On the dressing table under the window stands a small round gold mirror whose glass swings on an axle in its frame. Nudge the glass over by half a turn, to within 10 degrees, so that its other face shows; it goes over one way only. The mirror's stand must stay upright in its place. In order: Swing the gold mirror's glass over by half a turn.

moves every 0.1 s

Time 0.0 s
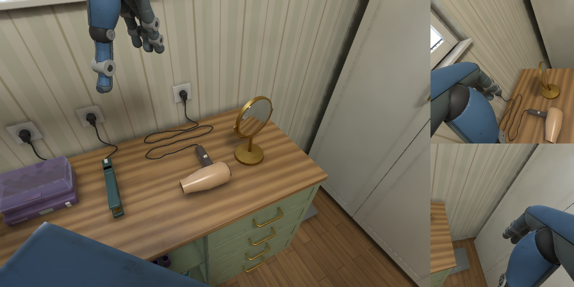C544 R622557354500600500532500595153t526483696i537667699m507668700r478668694e663484224 L458556366500600500468500405154t526517696i537333698m507332700r478331694e343509304

R500499498 L500498498
R496504499500498500500
R490513499500496500500
R481526501500492499500
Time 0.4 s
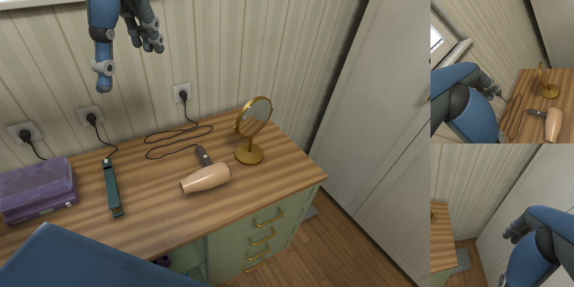C544 R620559354500600500529500596153t526483696i537667699m507668700r478668694e663484224 L458556366500600500468500405154t526517696i537333698m507332700r478331694e343509304

R472538502500489499500 L500499499
R465546503501486499500
R462549504501486499500
R462550505501485499500
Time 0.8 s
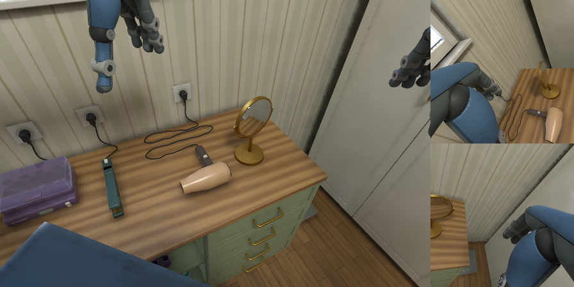C544 R608576356503600500513500599153t526483696i537667698m507668700r478668694e663487231 L458556366500600500468500405154t526517696i537333698m507332700r478331694e343509304

R462549506501485499500
R462549507501485499500
R462548507501485500500e495518538
R462548508501486500500e494520540
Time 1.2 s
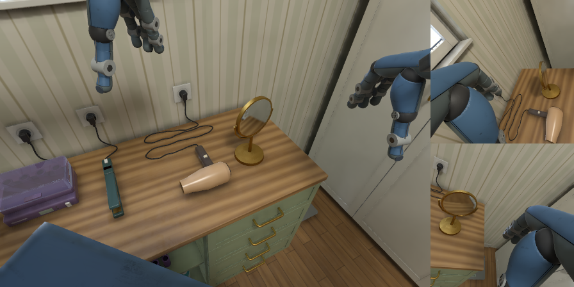C544 R595594359505600500495500600153t526483696i537667698m507668700r478668694e661490243 L458556366500600500468500405154t526517696i537333698m507332700r478331694e343509304

R462547510501486500500e492522542
R461546512502485500500
R461545514502485500500
R461545516502485500500
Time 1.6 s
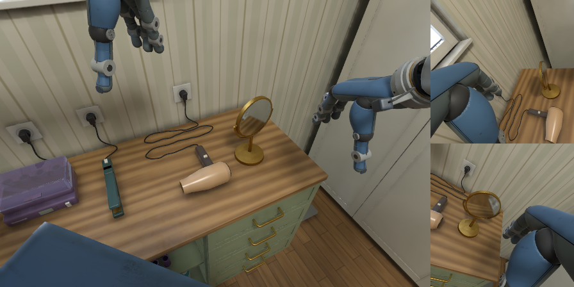C544 R581611364506600501477500597153t526483696i537667698m507668700r478668694e657496257 L458556366500600500468500405154t526517696i537333698m507332700r478331694e343508304

R461544517501486500500e482526546
R462541518502486500500e480528545
R465537519502487500500e480527541
R471529517502489500500e481522534
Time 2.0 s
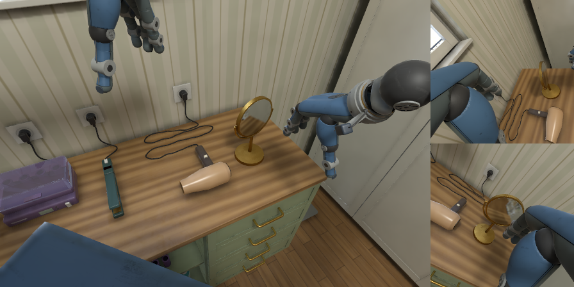C544 R568626370508600502460501592153t526483696i537667698m507668700r478668694e650504273 L458556366500600500468500405154t526517696i537333698m507332700r478331694e344508303

R478522514502492500500e485521527
R486512509502495501500e491515517
R493505504e496511509
hold
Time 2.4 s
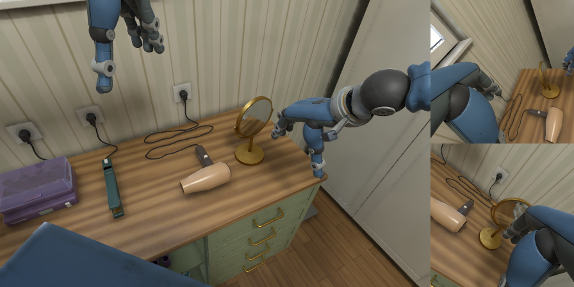C544 R563631374507600503455501589153t526483696i537667698m507668700r478668694e645508279 L458556366500600500468500405154t526517696i537333698m507332700r478331694e344508303

hold
hold
R501499499501500500500
hold
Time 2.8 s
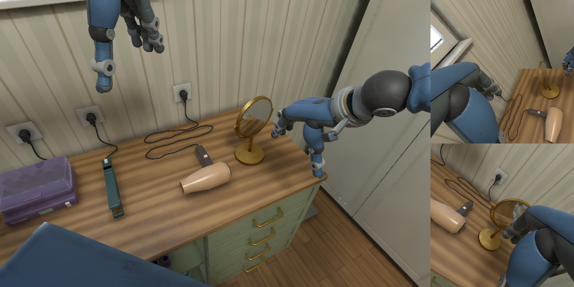C544 R563631374507600504455500589153t526483696i537667698m507668700r478668694e646508279 L458556366500600500468500405154t526517696i537333698m507332700r478331694e344508304

Rt501500500i500501500
Rt532519504i501511496m500506499r500502500
Rt580565493i505535482m500522496r499514496
R500498498t594612464i507547471m500546488r497526490
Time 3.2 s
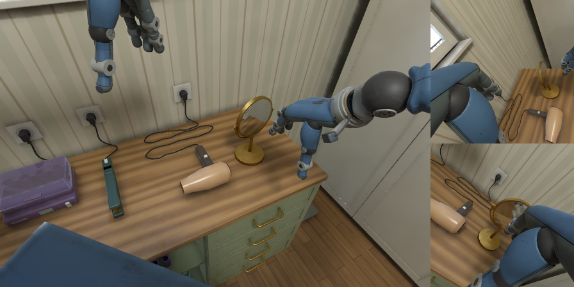C544 R563631374507600504455499589148t564503700i538679694m507676699r478673693e646509279 L458556366500600499468500405154t526517696i537333698m507332700r478331694e344508303

Rt554638433i509553457m501558474r493548473
Rt494619431i505530472m501550469
Rt469571457i503516483m501523482r495531475
Rt471529484i501505494m500512488r498515485
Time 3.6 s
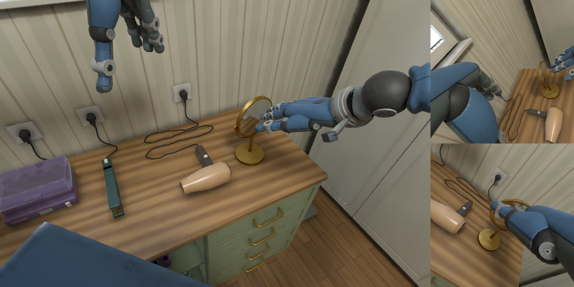C544 R563630374507600504455499589047t604659621i546724661m508739668r470725662e646509279 L458556366500600499468500405154t526517696i537333698m507332700r478331694e344508303

Rt483511496m500505494r499509490
R500499500m500505495
R496500506i500501498 L501498498
R492501513
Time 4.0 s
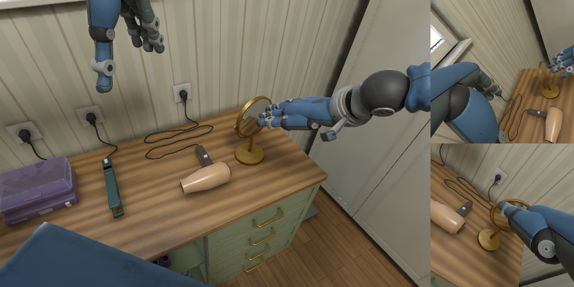C544 R562631375507600504455499589044t593665619i546725660m508745662r470731655e645509280 L458556366500600500468500405154t526517696i537333698m507332700r478331694e344508304

R487501519
R484500522i500501498
R483497523i500501498
R483496524i501507491
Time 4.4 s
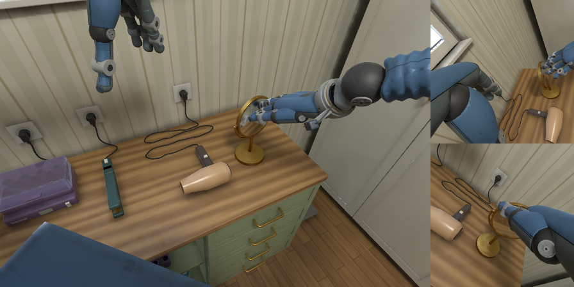C544 R557631383507600503455501589041t593665619i546720665m508744663r470731655e638508286 L459556366500600500468500405154t526517696i537333698m507332700r478331694e344508303

R483497524i501508490e478508520
R482502525e478513521
R482509523e478519522
R484515522
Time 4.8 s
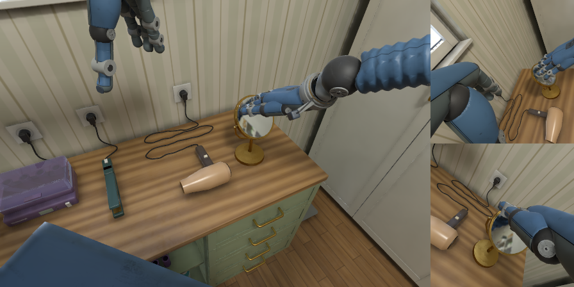C544 R550633392507600503455501589043t593665619i546724661m508745663r470731655e630511293 L459556366500600500468500405154t526517696i537333698m507332700r478331694e344508303

R486520518
R489523515
R493524510
R496522506
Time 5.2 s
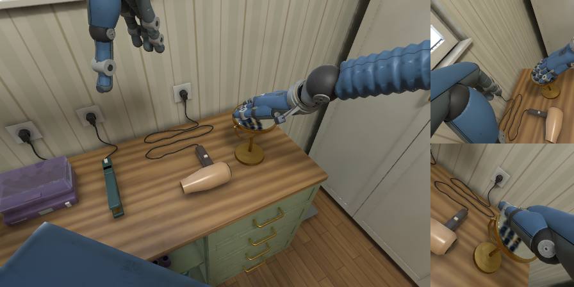C544 R546642398507600503455501589043t593665619i546724661m508745662r470731655e624517299 L459556366500600500468500405154t526517696i537333698m507332700r478331694e344508303

R499516502
R501509497i501505493
R508495487502500501500i501506492
R517482475502500501500i501506491e526493483
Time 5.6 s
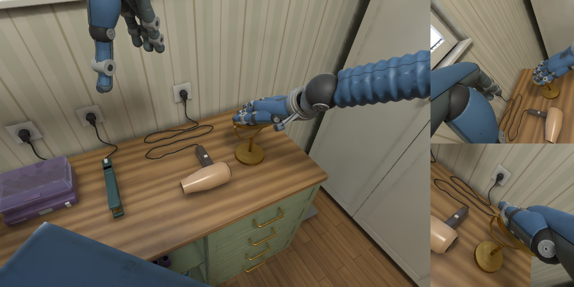C544 R547644397507600505455499589044t593665619i546725659m508745662r470731655e624520299 L459556365500600499468500405154t526517696i537333698m507332700r478331694e344508303

R527477461503500502500i501505493e542491471
R533479452503500503500i500501499e551496463
R537487446503500503500i500500499e554502458
R537493446502499504500e553509455
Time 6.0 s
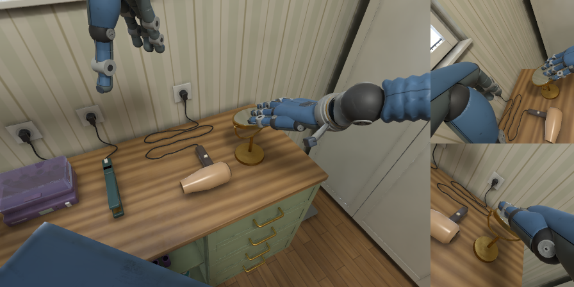C544 R557637384504599511455492589044t593665619i546725660m508745662r470731655e644519285 L459556365500600499468500405154t526517696i537333698m507332700r478331694e344508303

R536503446502499503500
R534515449501499503500i500501499
R526531459501500503500i501507492
R518543473501500503500e521544480
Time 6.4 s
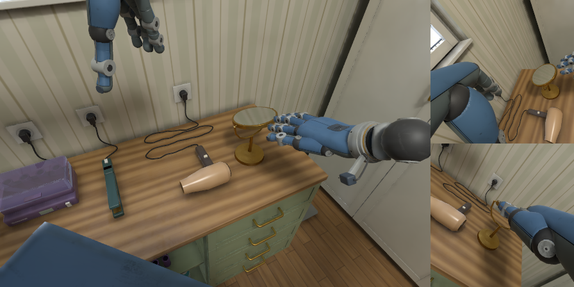C544 R568640368499599517455484588043t593665619i546723662m508745662r470731655e662529268 L458556366500600499468500405154t526517696i537333698m507332700r478331694e343509304

R505551490501500502500e506551498
R495548505i500501498e495545513
R485532520i500501498
R481511526500500500500i500501499
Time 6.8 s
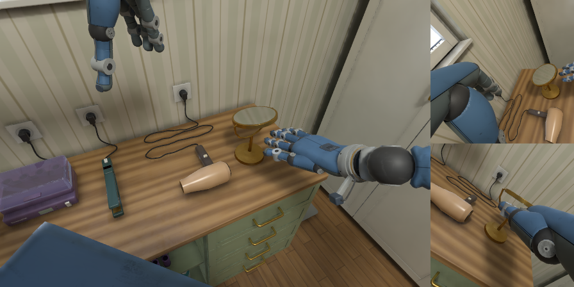C544 R566657370497598517455483588043t593665619i546724661m508745662r470731655e662545269 L458556366500600500468500405154t526517696i537333698m507332700r478331694e343509304

R486489519501500500500i500501499
R493476507i500501498
R499466502i500502497e498480501
R498465502i500504494
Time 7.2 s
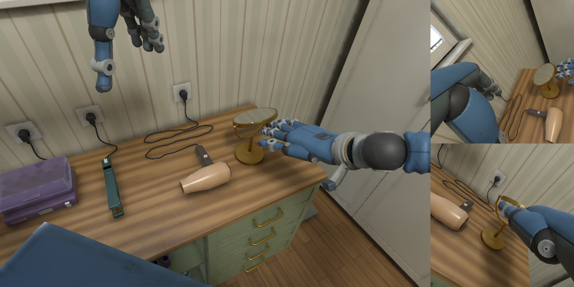C544 R564649373497598518455482588044t593665619i547727657m508745663r470731655e659540273 L458556366500600499468500405154t526517696i537333698m507332700r478331694e344508303

R495468507i500503496
R492471511
R490476514
R489479514
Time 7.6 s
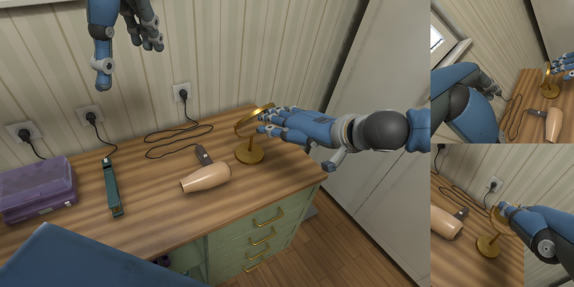C544 R561640378497598518455483588045t593665619i547729654m508744663r470731655e656531276 L458555366500600499468499405154t526517696i537333698m507332700r478331694e344508304

R490483513m500501499
R492487511e490494511
R494491508
R496494505
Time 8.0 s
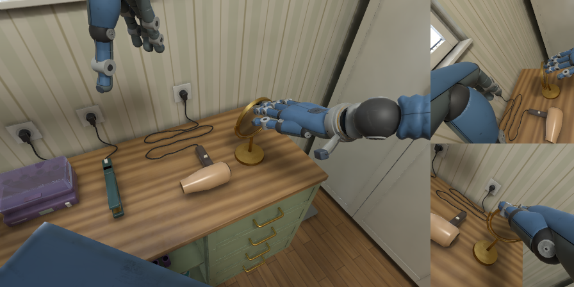C544 R558637382497598518455483588045t593665619i547729654m508745663r470731655e653527279 L459556366500600500468500405154t526517696i537333698m507332700r478331694e344508304

R498497503
hold
hold
Rm500500499
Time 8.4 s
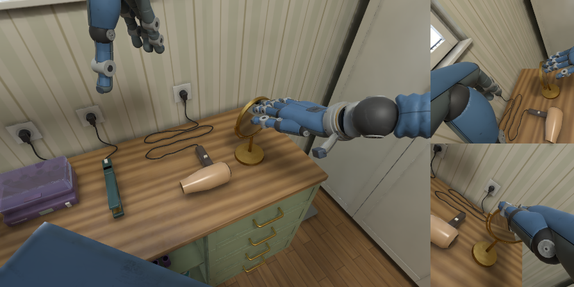C544 R557637383497598518455483588045t593665619i547729654m508745662r470731655e652528280 L458556366500600499468500405154t526517696i537333698m507332700r478331694e344508303

hold
hold
Rm500500501
R501498497m500500501
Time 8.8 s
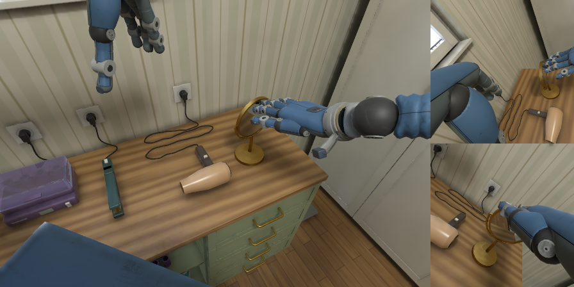C544 R557637383497598518455482588046t593665619i547729654m508745662r470731655e652528280 L458556366500600500468500405154t526517696i537333698m507332700r478331694e344508303

R502497497
hold
R501498498
hold
hold
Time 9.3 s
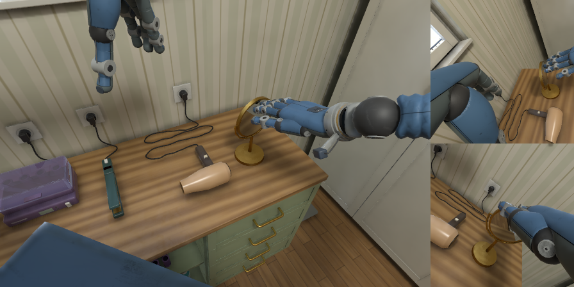C544 R557636382497598518455482588045t593665619i547729654m508745663r470731655e652528279 L458556366500600500468500405154t526517696i537333698m507332700r478331694e344508304

R505496490
R509493480
R514486466
R514480457e521489471
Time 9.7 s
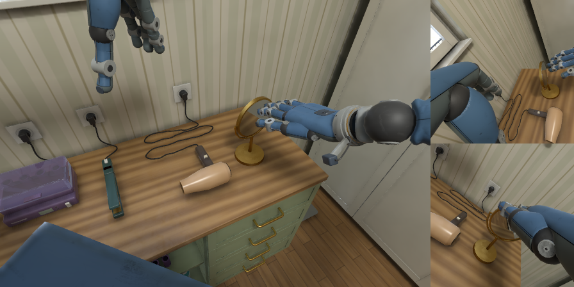C544 R561634375497598519456482588045t593665619i547729654m508745663r470731655e656527274 L459556366500600499468499405154t526517696i537333698m507332700r478331694e344508303

R513472454e520482468
R511468454e517477468
R508465456e512471470
R506464458e509468471
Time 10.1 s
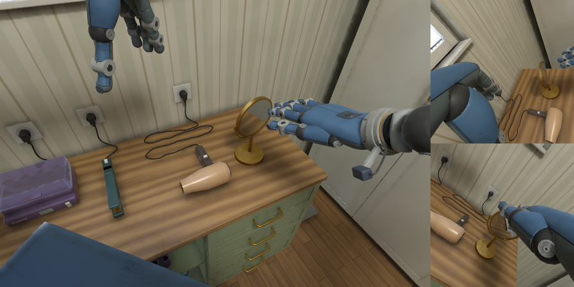C544 R564622360496598521456480587045t593665619i547729654m508745663r470731655e665522261 L458556366500600499468500405154t526517696i537333698m507332700r478331694e343509304

R503463462e506468473
R502465466
R501471473
R501478480
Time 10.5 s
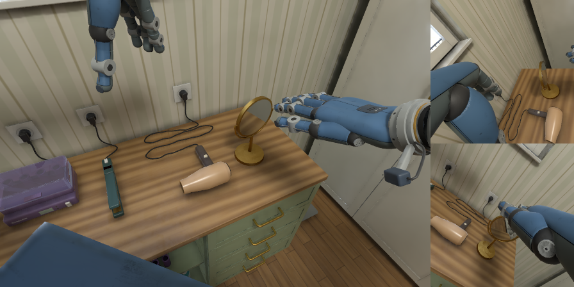C544 R565611349497598520456480587045t593665619i547729654m508745663r470731655e669513250 L458556366500600499468499405154t526517696i537333698m507332700r478331694e344508304

R500487488
R500494494
hold
hold
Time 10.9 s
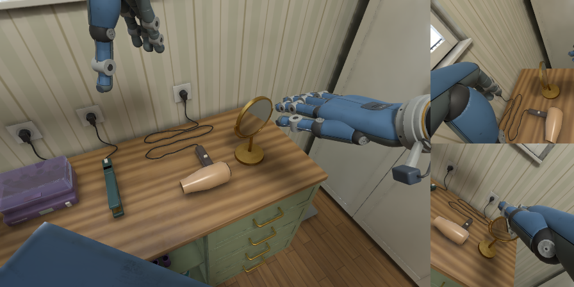C544 R565609347497598519455482588045t593665619i547729654m508745663r470731655e668509248 L458556366500600499468499405154t526517696i537333698m507332700r478331694e344508304

hold
hold
hold
hold
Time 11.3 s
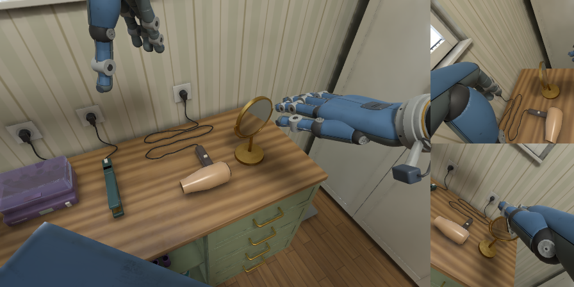C544 R565609347497598518455482588045t593665619i547729654m508745663r470731655e668509248 L458556366500600499468500405154t526517696i537333698m507332700r478331694e344508304

hold
hold
hold
hold
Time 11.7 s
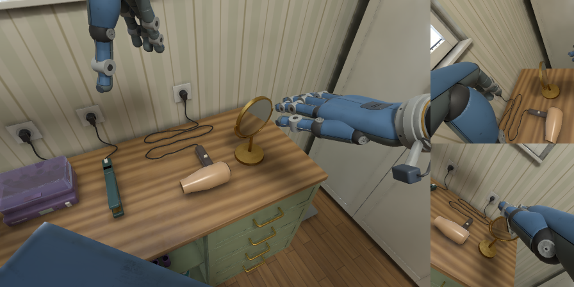C544 R565609347497598518455482588045t593665619i547729654m508745663r470731655e668509248 L458556366500600499468500405154t526517696i537333698m507332700r478331694e344508304

hold
hold
hold
hold
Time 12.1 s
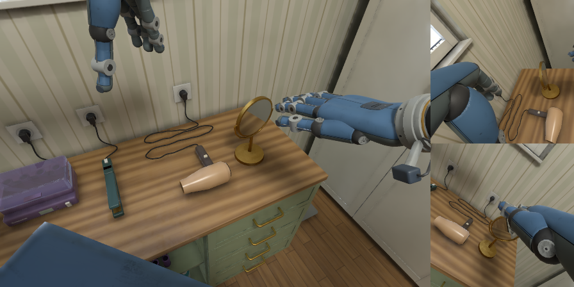C544 R565609347497598518455482588045t593665619i547729654m508745663r470731655e668509248 L458556366500600499468500405154t526517696i537333698m507332700r478331694e344508304

done
